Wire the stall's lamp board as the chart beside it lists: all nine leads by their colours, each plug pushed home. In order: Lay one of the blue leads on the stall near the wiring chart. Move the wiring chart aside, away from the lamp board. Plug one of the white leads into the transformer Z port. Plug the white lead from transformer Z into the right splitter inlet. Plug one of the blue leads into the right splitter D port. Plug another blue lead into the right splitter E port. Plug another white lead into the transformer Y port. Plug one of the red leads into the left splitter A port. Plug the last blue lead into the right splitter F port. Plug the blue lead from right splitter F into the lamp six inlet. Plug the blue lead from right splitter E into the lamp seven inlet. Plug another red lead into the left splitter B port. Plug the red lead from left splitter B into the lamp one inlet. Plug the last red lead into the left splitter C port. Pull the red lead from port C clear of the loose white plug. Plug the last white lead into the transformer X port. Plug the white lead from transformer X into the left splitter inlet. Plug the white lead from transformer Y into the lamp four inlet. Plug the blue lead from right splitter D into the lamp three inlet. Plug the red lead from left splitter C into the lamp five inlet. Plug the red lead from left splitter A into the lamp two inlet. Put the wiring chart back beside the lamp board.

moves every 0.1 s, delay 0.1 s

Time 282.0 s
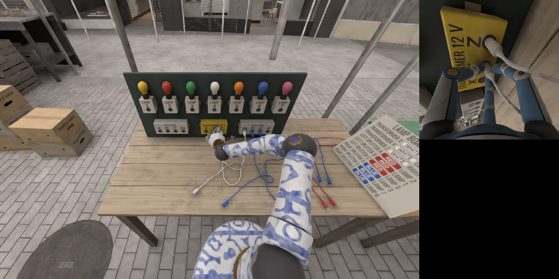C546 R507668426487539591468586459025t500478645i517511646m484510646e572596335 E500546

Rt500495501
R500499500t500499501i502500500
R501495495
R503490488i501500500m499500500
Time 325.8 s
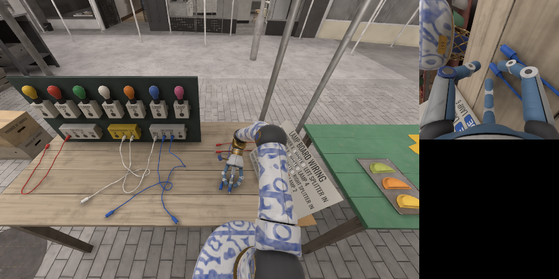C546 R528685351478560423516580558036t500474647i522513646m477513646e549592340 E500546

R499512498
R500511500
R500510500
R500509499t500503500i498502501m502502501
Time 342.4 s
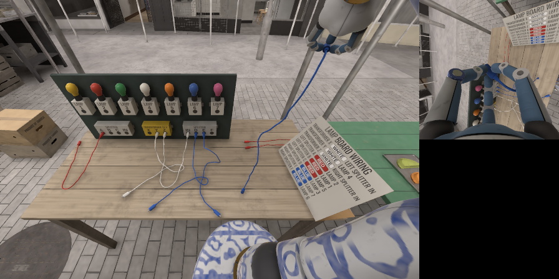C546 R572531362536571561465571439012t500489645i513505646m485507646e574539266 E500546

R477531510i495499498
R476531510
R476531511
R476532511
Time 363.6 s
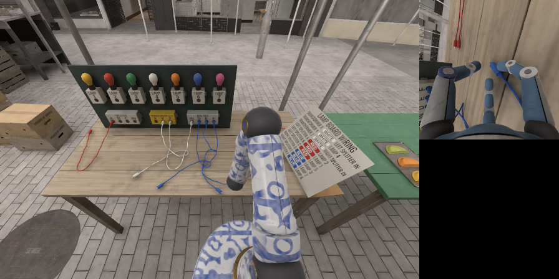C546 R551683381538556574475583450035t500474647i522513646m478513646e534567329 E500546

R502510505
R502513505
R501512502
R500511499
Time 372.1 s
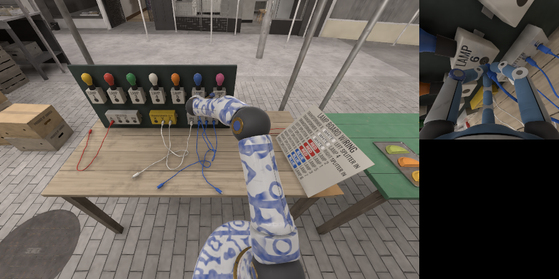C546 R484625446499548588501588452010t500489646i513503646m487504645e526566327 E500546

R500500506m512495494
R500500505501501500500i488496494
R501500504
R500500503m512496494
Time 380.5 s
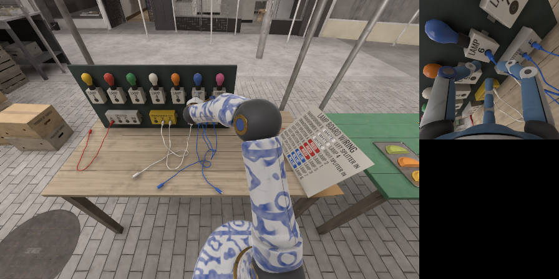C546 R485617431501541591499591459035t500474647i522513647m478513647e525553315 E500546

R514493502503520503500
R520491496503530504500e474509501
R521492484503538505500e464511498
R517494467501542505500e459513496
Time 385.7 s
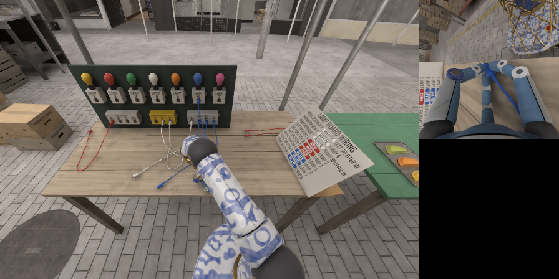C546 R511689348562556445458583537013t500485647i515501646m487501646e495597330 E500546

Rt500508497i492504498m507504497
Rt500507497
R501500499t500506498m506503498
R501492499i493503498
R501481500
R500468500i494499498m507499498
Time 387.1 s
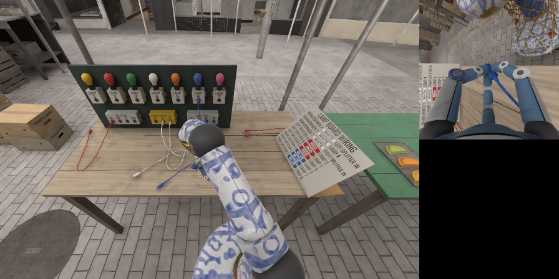C546 R511661348562556445458583537011t500489645i514505646m487504647e499576323 E500546

hold
Ri493498497
hold
hold
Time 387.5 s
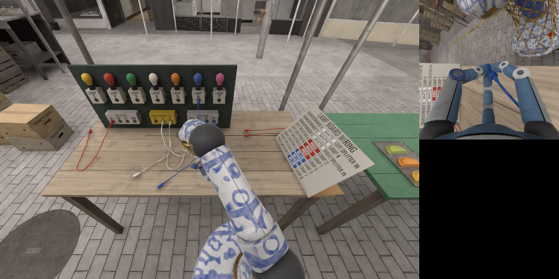C546 R511661348562556445458583537011t500489646i514505646m487504646e499577324 E500546

hold
Ri493497497
R501500501500499500500
R505501508500496500500
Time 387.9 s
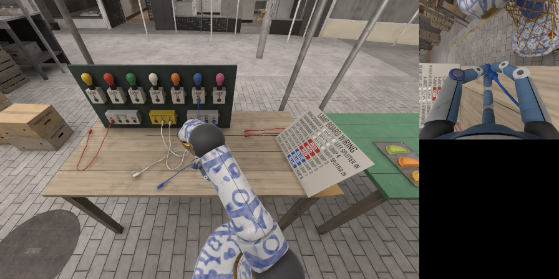C546 R511661348562556445458583537011t500489646i515504646m487504646e499577324 E500546

R512503519499490501500
R520504534497482502500i493498497
R525502548496473502500
R528499563495464502500
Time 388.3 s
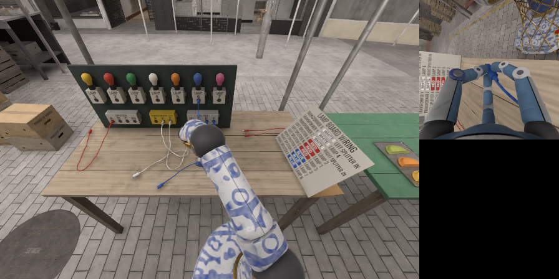C546 R519662361572555459449583522011t500489646i515504646m487504646e500580326 E500546

R528493577494456502500e509503506
R524484588493448501500m507497497e513493503
R517473595493441499500e517481498
R506463595493435497500e522469493
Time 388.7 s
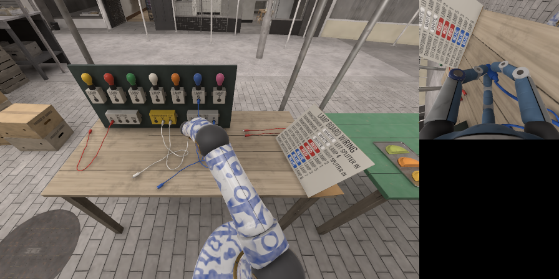C546 R529656397583555509449582476011t500489646i515504646m487504646e505579328 E500546

R494456587494435495500e527460487
R484453573495438494500e530458485
R477455556497444494500e532462484
R476460541499452495500i492498497e531468484
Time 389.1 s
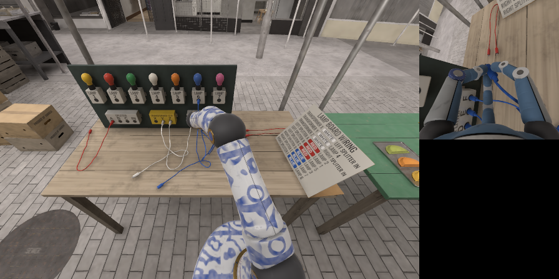C546 R525640427560552561488581442011t500489646i515504646m487504646e516565324 E500546

R477466528500460496500e527475486
R481473518500468496500e522481489
R486481511500477497500e517487492
R491488506500486499500e511493495
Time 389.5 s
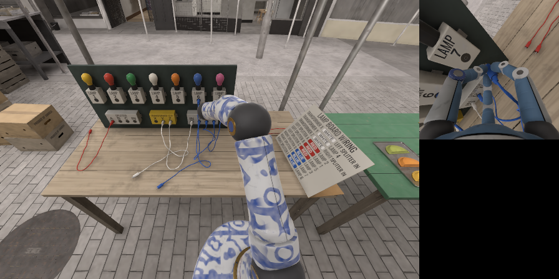C546 R515627438526551582523579444011t500489646i514504646m487504646e525558320 E500546

R496495502500493500500i493498497
R498498500
hold
Rm508498497
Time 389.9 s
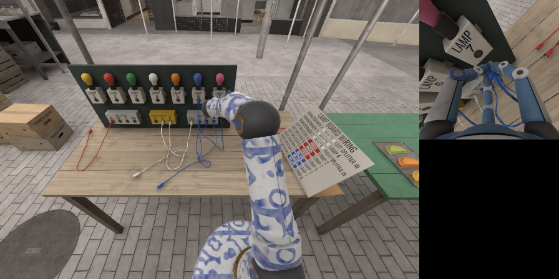C546 R514625439519551584529579446011t500489646i514504646m487504646e527557319 E500546

hold
hold
hold
hold
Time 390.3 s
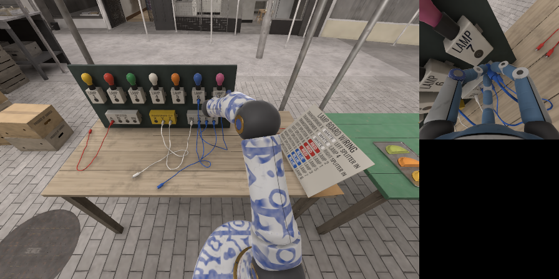C546 R514625439519550584529579446011t500489646i514504646m487504646e527557319 E500546

hold
hold
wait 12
R501501500500500501500
R501505500500500504500e509501503
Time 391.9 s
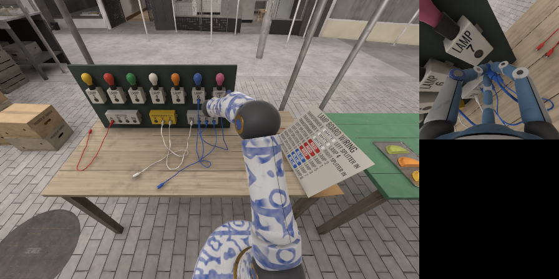C546 R514626439518551584528580446011t500489646i514504646m487504646e527557319 E500546

R502509499499500509500e521502505
R502509499499499514500e532503506
R502503500499499517500e538503505
R503496500500499518500e540503502
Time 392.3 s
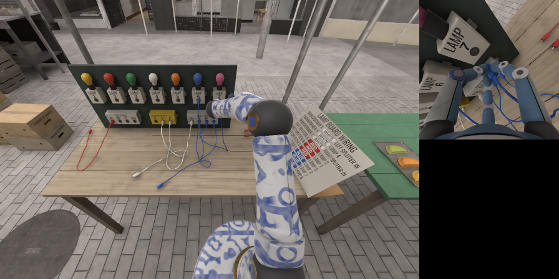C546 R514629439509554584515582445011t500489646i514504646m487504646e538558321 E500546

R503490500502499516500e536502499
R502488500502499512500e527502498
R501492501501499507500e516501499
R501497501
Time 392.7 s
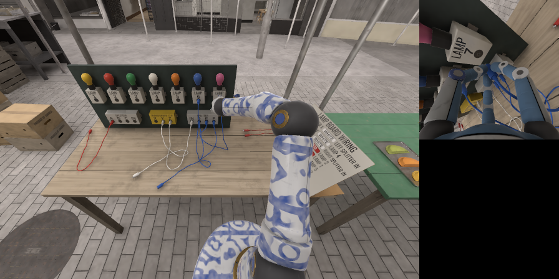C546 R514625439499553585501585447011t500489646i514504646m487504646e549558321 E500546

hold
hold
hold
hold
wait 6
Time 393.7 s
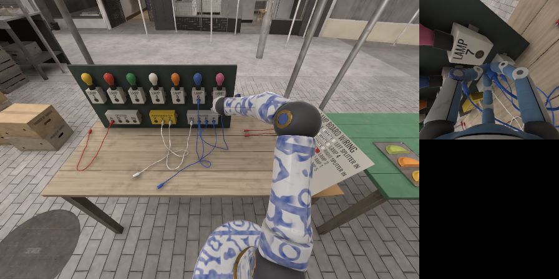C546 R515625439499553585501585447011t500489646i514504646m487504646e550558321 E500546

hold
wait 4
R500500506t500502499i491497495m510497495
R500500512500501500500t500503498i489496494m512495493
R499501515i489495494
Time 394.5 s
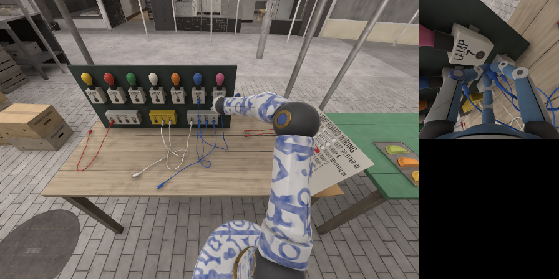C546 R515625442499553585500585447010t500489646i514503646m487503646e549560322 E500546

R499500514501501500500
R500500508501501500500t500503499
Ri488496494
hold
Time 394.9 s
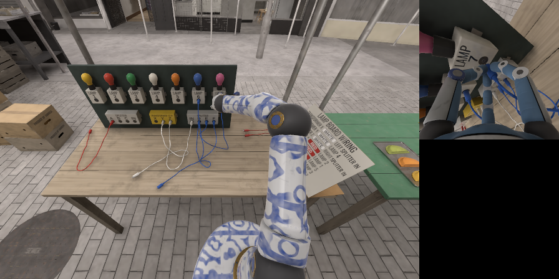C546 R514625446500553585500585447010t500488646i514503646m487503645e548562325 E500546

hold
hold
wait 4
R500500502502501500500
R499500504504502500500
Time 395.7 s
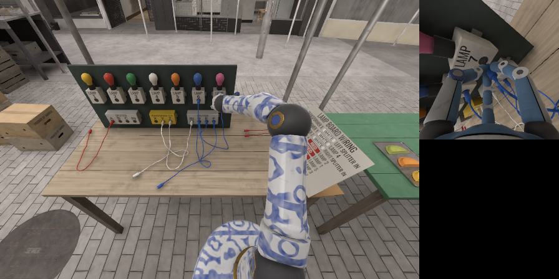C546 R514625446501552586500586448010t500488646i514503646m487503645e548563325 E500546

R499500504
R499500504502500500500
R500500504
R500500505
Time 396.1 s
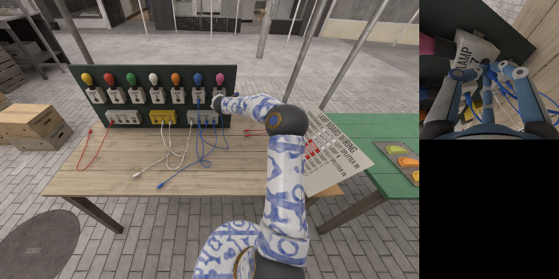C546 R514625447501549587499587451010t500489646i514503646m487503645e547564326 E500546

R500499504
R500499504
hold
Ri488497494m511495494
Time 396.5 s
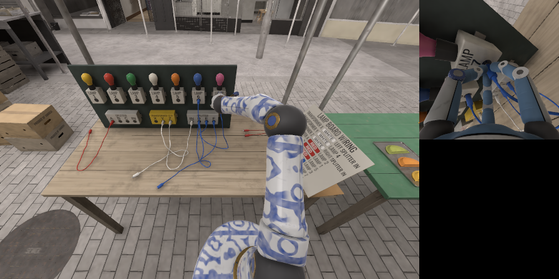C546 R514625449501549587499587451010t500489646i514503645m487503645e547565327 E500546

hold
hold
R501500502500499500500t500504498i486495493m514494492
R501500502500498500500
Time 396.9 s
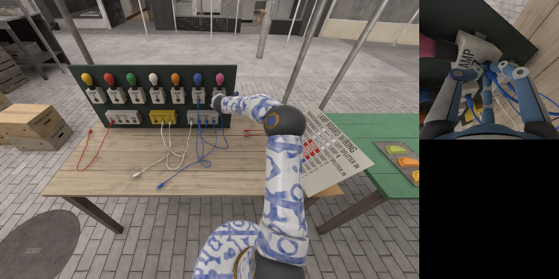C546 R514625449501549587499587451010t500489646i514503645m487503645e547565327 E500546

R501500503m515493492
R500500504
R500500505m514494492
R500501505
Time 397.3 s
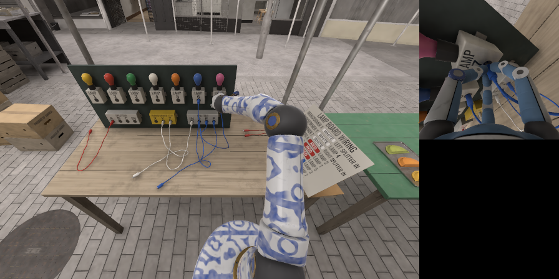C545 R514625450500549587500587451009t500490645i514503645m488501645e547565327 E500546

Ri486495493m514495492
R500501504
hold
Rm514496493
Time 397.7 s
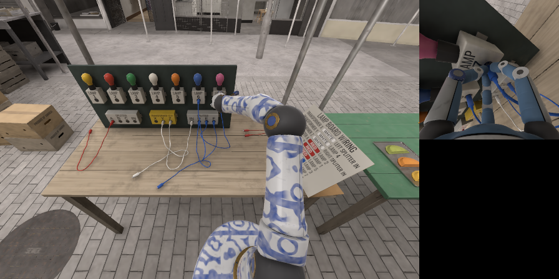C545 R514624450500549587500587451007t500491645i514502645m488501644e547565327 E500546

Ri485495493
Rt500502500i485495492
hold
hold
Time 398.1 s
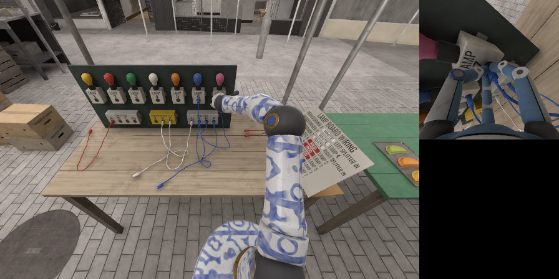C545 R514624450500549587500587451007t500491645i513502644m488501644e547565327 E500546

hold
R501503503i484495491m515496492
hold
R500503504
R500503505
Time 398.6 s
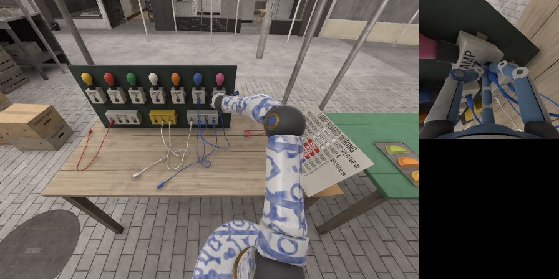C545 R514625450500549587500587451007t500491645i513502644m488501644e547565328 E500546

Ri485495492
hold
hold
R501502502t500501500i492498497m508498497
R501502501t500499500i499500500m500499500
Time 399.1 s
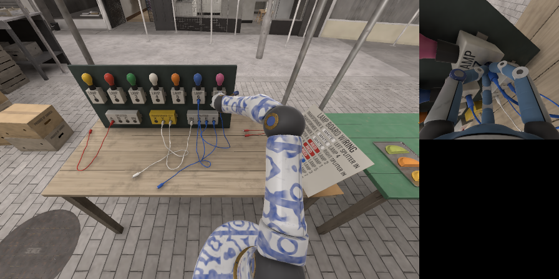C545 R514625451500549587500587451007t500491645i513501644m488501644e547565328 E500546

R501502501i501501500m499500500
R501502501t500498500m499501500
Rt500497500i502501500m498502500
Rt500496500i503502500m497502500
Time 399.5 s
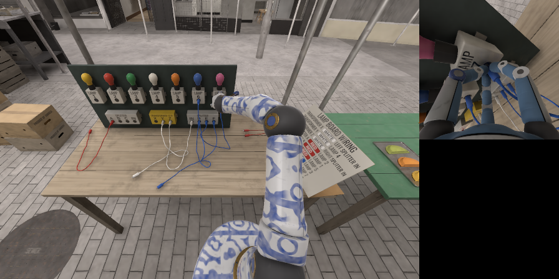C546 R514625450500549587500587451009t500490645i514502644m487501645e547565327 E500546

R501503498504500500500t500489501i508507501m492508501
R501504496509501500500t500488501i508509501m491510501
R500505494512501500500t500491501i505508502m494509501
R499505495512501500500t500495501i501505502m498505501
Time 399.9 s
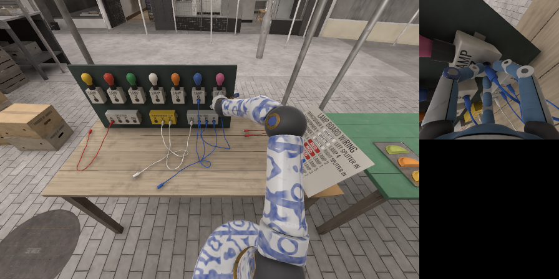C546 R515627449501540592500592460031t500477646i522510645m479510646e549566328 E500546

R499503497i500502501
R499501499503500500500m500501501
hold
hold
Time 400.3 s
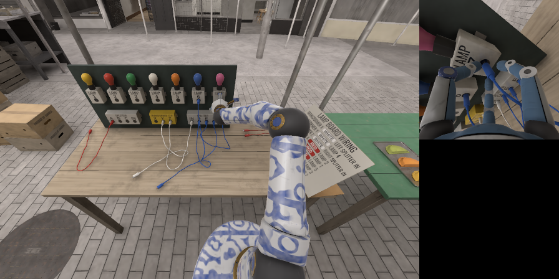C546 R514628448501534594500594466034t500475647i522512646m478512646e551568328 E500546

hold
hold
R501500499501500500500
R501501499501499500500t500503500i498499500m503499500
Rt500505500i496498500m505497500
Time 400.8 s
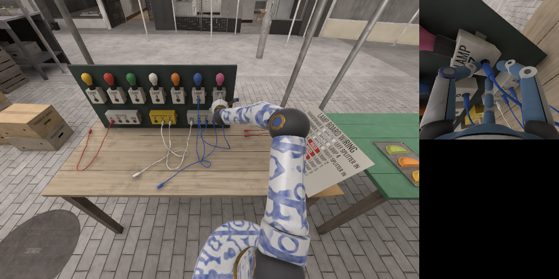C546 R515628448501533594500594467034t500475647i522512646m478512647e552568328 E500546

Rt500505500i496498500
Rt500505500i496498500m505497500
Rt500505500i496498500m505497500
Rt500505500i496498500m505497500
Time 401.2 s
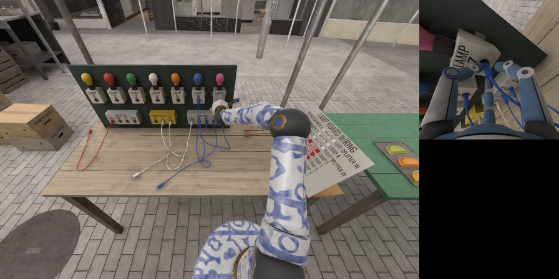C546 R515628448500533594500594467022t500481647i517510646m484509647e552568328 E500546

Rt500501500i496498500m505497500
Rt500499500i496498500m505497500
Ri496498500m501500499
R500500500i495498500m500500499
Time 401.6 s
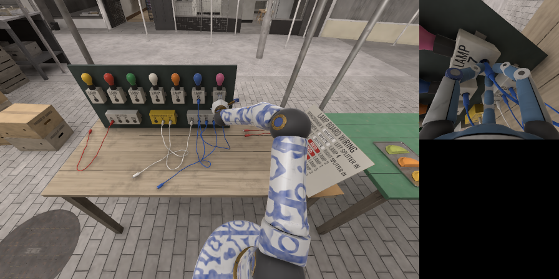C546 R514628448500533594500594467016t500482647i513508647m488507648e552568328 E500546

Rt500512495i488493493m514492492
Rt500520490i479488485m525486484
Rt500521488i477487482m527485481
R501499501495500500500t500520489
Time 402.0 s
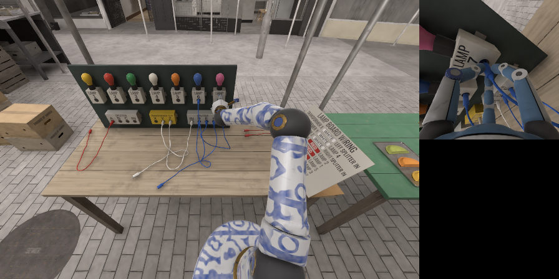C546 R514628448500533594500594467011t500484646i511506646m489506646e552568328 E500546

R501498502491499500500t500522487i475486481m528484479
R500498505493499500500t500524485i472484477m530482475
R500500509t500519490i478488484m524485483
R500501512t500521488i475486480m527483479
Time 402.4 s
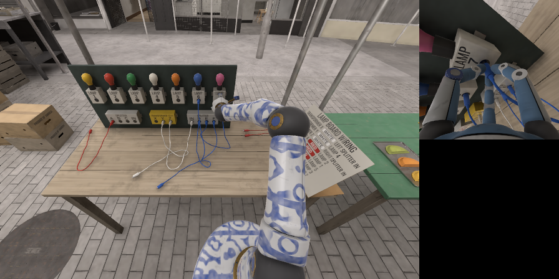C545 R514627449499540592500592460010t500486645i510507646m490507646e549566328 E500546

R501501514t500523486i473483477m530481475
R501502513498501500500t500525485i470482474m532479472
R501501509t500525485m532479472
R501502504
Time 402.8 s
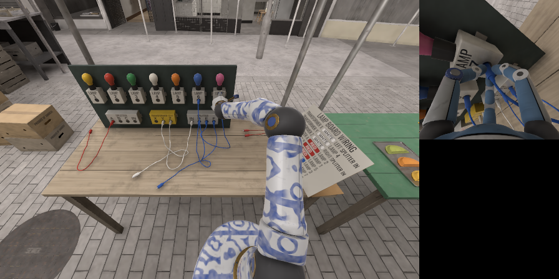C545 R514627451500542591500591458010t500487644i511508645m490508646e547567329 E500546

R501503499501500500500
R501502499
hold
R501501500500500500500
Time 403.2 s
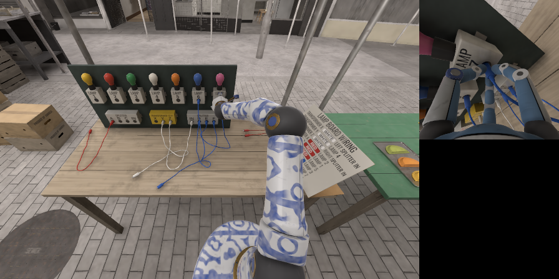C546 R514627450500541591500591459010t500486645i511507645m490507646e548566328 E500546

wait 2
Rt500519489i476486483m526484481
Rt500507497i491495495m510494495
Rt500499500i501500500m499500500
Rt500499500i501501500
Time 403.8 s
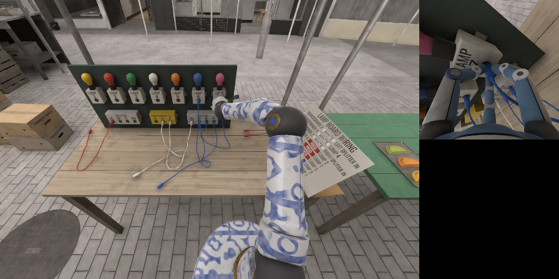C546 R514627450499540591500591460014t500484646i512507646m488508647e548566328 E500546

Rt500499499i501501499m499501499
R500501501t500499499i501501499m499501499
Rt500495500i505503500m494503500
Rt500490501i508504501m490505500
Rt500489501m492504500
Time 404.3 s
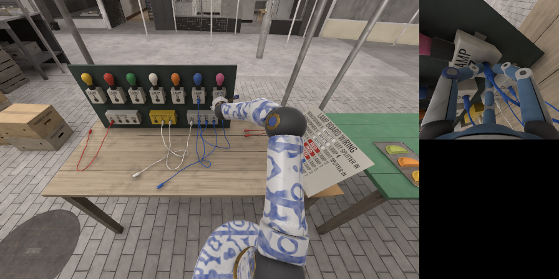C546 R515627450500541591500591459025t500478646i517510646m483511646e548566328 E500546

Rt500495501
R500499499
R500497495t500498502
R500493488i502501500m499500500
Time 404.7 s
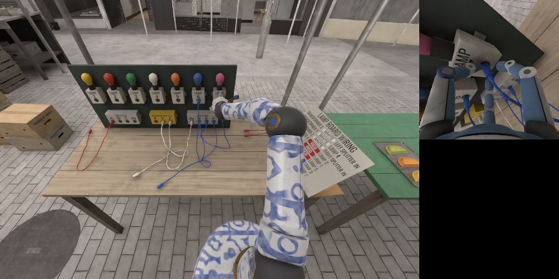C546 R514627449500541591500591459034t500474646i521512646m479513646e548566327 E500546

R500486477e508482484
R501482467t500501500
R501479463
R500480464
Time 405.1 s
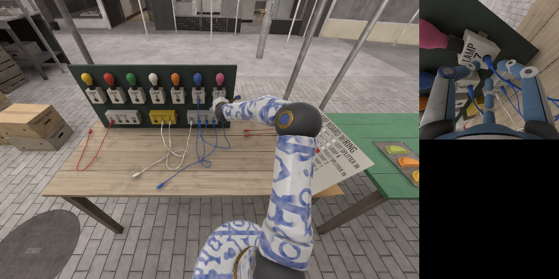C546 R515620437500540592500592460036t500474647i522513646m478513646e551556318 E500546

R500488477
hold
hold
hold
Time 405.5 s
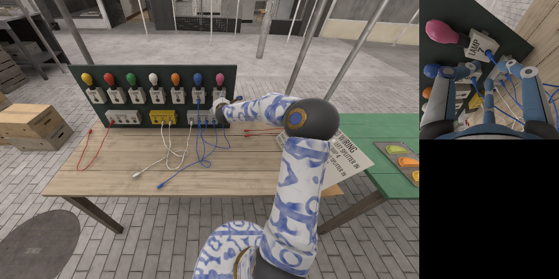C546 R515617431500541591500591459036t500474647i522513646m478513646e551552313 E500546

hold
R503499501500502501500
R511499505500506504500
R522499509499513507500
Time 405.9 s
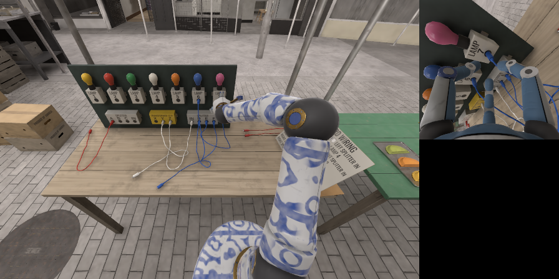C546 R517617432502541591497591459036t500474647i522513646m478513646e551552314 E500546

R535500513499520511500e503507508
R544503513498526515500e504510511
R553509510496532518500e504513512
R556515503494536520500e501514514
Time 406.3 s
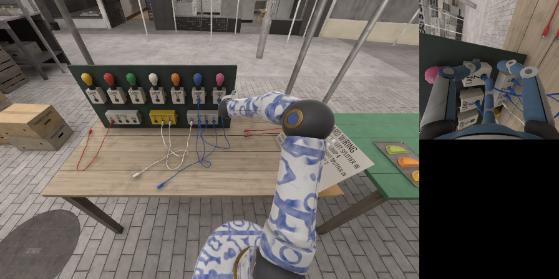C546 R535619437525546585464586464036t500474647i522513646m478513646e552556318 E500546

R555523495492539522500e501516515
R549529487489541524500e501517516
R537534479487541526500e501519517
R522536473485539528500e500519516
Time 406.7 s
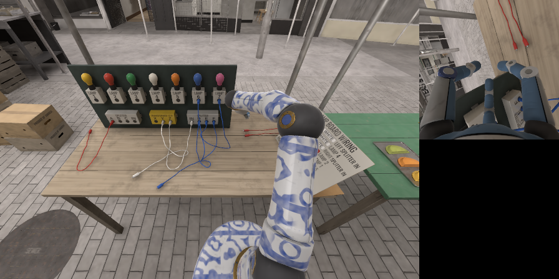C546 R556631432545569556423562486036t500474647i523513646m478513646e553562324 E500546

R507535471483535529500e500520515
R493530472483531528500e500521515
R483524474484526527500e500519513
R477517478485521526500e500517511
